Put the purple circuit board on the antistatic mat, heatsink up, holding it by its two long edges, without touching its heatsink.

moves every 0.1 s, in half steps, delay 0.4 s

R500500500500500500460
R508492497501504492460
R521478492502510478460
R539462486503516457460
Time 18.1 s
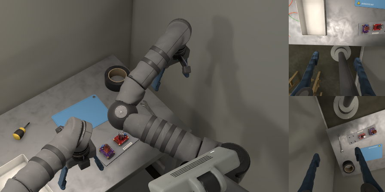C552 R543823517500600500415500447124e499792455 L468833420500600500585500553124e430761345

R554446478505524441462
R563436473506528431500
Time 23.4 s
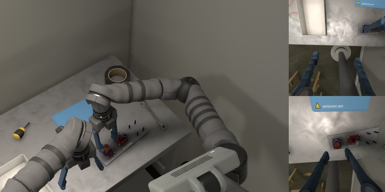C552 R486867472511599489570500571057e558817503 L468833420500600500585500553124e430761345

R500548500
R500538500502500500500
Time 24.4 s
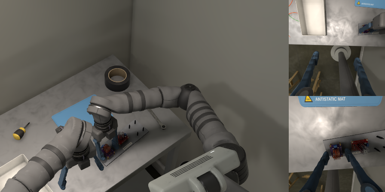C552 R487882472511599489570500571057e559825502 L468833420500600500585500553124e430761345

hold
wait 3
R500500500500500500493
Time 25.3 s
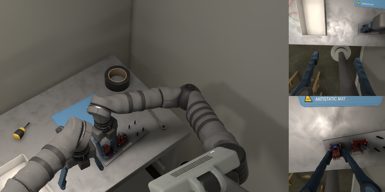C552 R487882472511599489570500571038e559825502 L468833420500600500585500553124e430761345

R500460500
R500440500
R500426500
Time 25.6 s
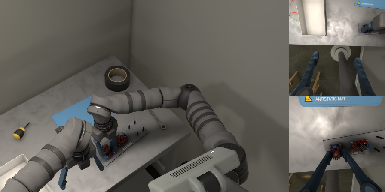C552 R487881472511599489570500571038e559825502 L468833420500600500585500553124e430761345

R500424500
R500444500
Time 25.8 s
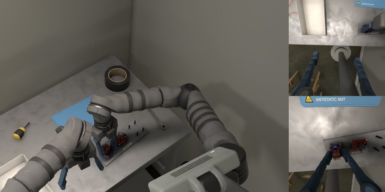C552 R487879472511599489570500571038e559824502 L468833420500600500585500553124e430761345

hold
hold
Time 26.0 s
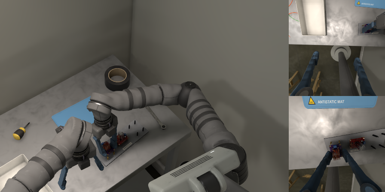C552 R487874472511599489570500571038e559820503 L468833420500600500585500553124e430761345

hold
hold
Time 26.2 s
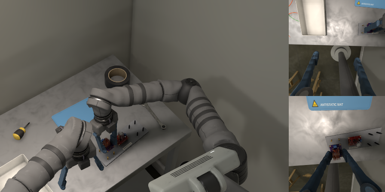C552 R487868472511599489570500571038e558817503 L468833420500600500585500553124e430761345

R488498515
R475496531
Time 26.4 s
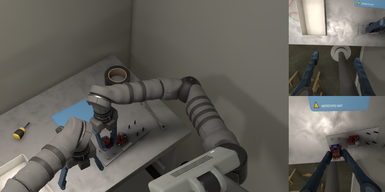C552 R487867472511599489570500571038e558816503 L468833420500600500585500553124e430761345

R458494553e475490495
R444494571
R431498588
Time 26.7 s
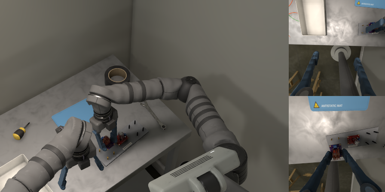C552 R487867472511599489570500571038e558816503 L468833420500600500585500553124e430761345

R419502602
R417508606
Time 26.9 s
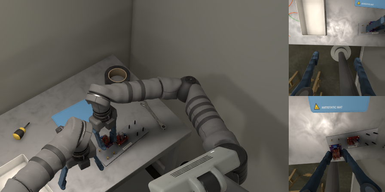C552 R485866475512599489570500571038e556815503 L468833420500600500585500553124e430761345

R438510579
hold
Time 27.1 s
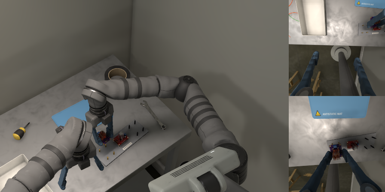C552 R480866481512599488570500571031e553813502 L468833420500600500585500553124e430761345

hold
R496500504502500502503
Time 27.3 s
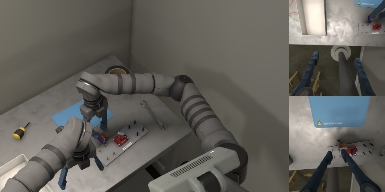C552 R474866489512599488570500571031e547811501 L468833420500600500585500553124e430761345

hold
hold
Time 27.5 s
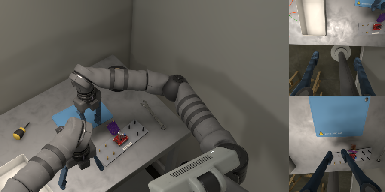C552 R469867496512599488570500571031e544810499 L468833420500600500585500553124e430761345

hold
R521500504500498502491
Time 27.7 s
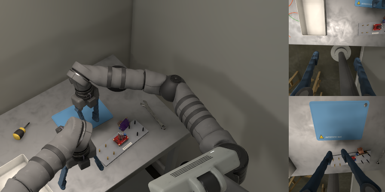C552 R468867497512599489570500571031e543810499 L468833420500600500585500553124e430761345

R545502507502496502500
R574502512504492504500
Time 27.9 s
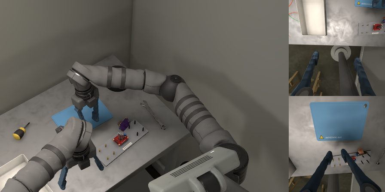C552 R468867497512599489570500571034e543810499 L468833420500600500585500553124e430761345

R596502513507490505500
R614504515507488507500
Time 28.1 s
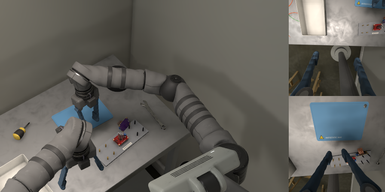C552 R468867497511599489570500571034e544810499 L468833420500600500585500553124e430761345

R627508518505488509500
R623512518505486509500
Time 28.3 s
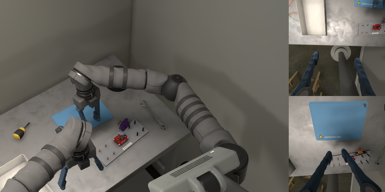C552 R473867498510599491569500573025e550810502 L468833420500600500585500553124e430761345

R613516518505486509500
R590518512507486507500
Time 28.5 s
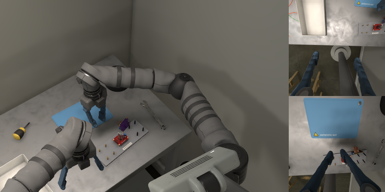C552 R482867499509599493567499575025e559811505 L468833420500600500585500553124e430761345

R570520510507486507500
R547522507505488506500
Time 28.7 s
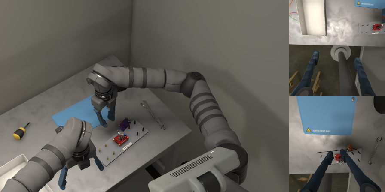C552 R489868500506600495565500576025e571812507 L468833420500600500585500553124e430761345

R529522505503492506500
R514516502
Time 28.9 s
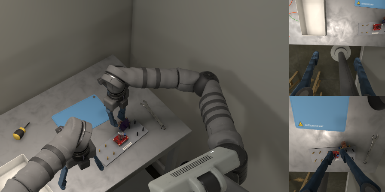C552 R498869501504600497561500579025e581812508 L468833420500600500585500553124e430761345

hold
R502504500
